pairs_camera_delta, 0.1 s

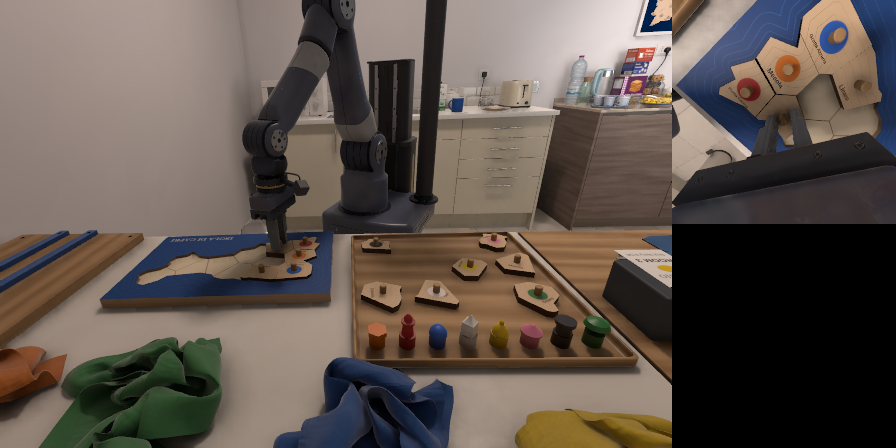R -127 38 739, 5 91 40, -34 39 -86, 21. Base. Camera 1170, -4 -91 -40

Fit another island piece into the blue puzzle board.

position x=+6 y=-12 z=-7 grip=+9
